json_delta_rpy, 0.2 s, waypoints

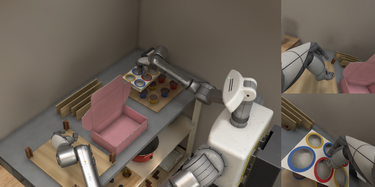R 771 -386 122, 1 -1 -100, 100 -7 1, 0, tips 16 38 134, 18 56 135, 7 48 70, -11 46 62. L 725 279 210, 17 -81 -56, -98 -19 -1, 34, tips 13 -16 134, 16 -85 136, 6 -47 80, -11 -44 72. Base. Camera -157 1032 1501, 41 -62 -67, -82 -57 4

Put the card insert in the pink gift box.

{"right": {"position": {"x": -13.3, "y": 6.7, "z": 0.1}, "rotation": {"roll": 0.3, "pitch": 0.7, "yaw": 0.1}, "thumb": {"thumb_x": 0.0, "thumb_y": 7.9, "thumb_z": -1.8}, "index": {"index_x": 0.9, "index_y": -6.3, "index_z": -2.2}, "middle": {"middle_x": 0.0, "middle_y": -0.1, "middle_z": -0.5}, "ring": {"ring_x": 0.0, "ring_y": 0.6, "ring_z": -1.1}}, "left": {"position": {"x": 0.4, "y": 0.0, "z": -0.3}, "thumb": {"thumb_x": -0.3, "thumb_y": -0.1, "thumb_z": 0.0}, "index": {"index_x": -0.1, "index_y": -0.1, "index_z": 0.0}, "middle": {"middle_x": 0.0, "middle_y": 0.0, "middle_z": -0.7}, "ring": {"ring_x": 0.0, "ring_y": 0.8, "ring_z": -0.5}}, "base": {"forward": 0.1, "left": 0.1, "turn_left": 0.0}}
